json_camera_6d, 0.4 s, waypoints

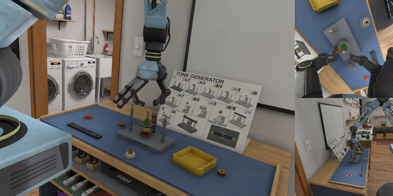R 5 27 862, -9 96 26, -92 2 -39, 34, tips 0 -30 158, 30 125 157, 0 27 160, -30 125 157. Camera 411, 9 -96 -26
{"arm": {"position": [0.005, 0.027, 0.862], "rotation": [0.379, 0.271, -0.885, -0.921, 0.017, -0.389], "gripper": 0.034, "thumb": [0.000, -0.030, 0.158], "index": [0.030, 0.125, 0.157], "middle": [0.000, 0.027, 0.160], "ring": [-0.030, 0.125, 0.157]}}

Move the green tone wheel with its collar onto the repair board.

{"arm": {"position": [-0.002, 0.088, 0.877], "rotation": [0.380, 0.270, -0.885, -0.921, 0.025, -0.388], "gripper": 0.034, "thumb": [0.000, -0.029, 0.158], "index": [0.030, 0.125, 0.157], "middle": [0.000, 0.027, 0.160], "ring": [-0.030, 0.124, 0.157]}}
